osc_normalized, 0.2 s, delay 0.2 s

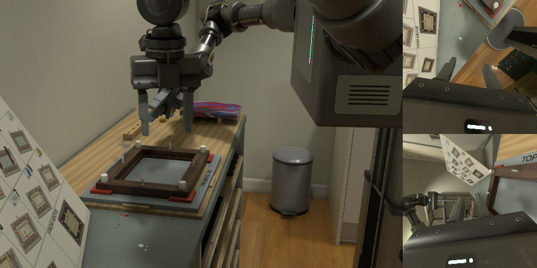R 476 -86 171, 30 93 -20, 27 -29 -92, 25. L 399 235 237, 0 0 -100, -96 -28 0, 62. Base. Camera 301 968 472, 5 -95 -32, -100 -5 1

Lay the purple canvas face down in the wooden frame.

[-0.103, -0.321, 0.000, 0.114, -0.024, -0.242, 0.54, 0.000, 0.000, 0.000, 0.000, 0.000, 0.000, -0.12, 0.000, 0.000, 0.000]
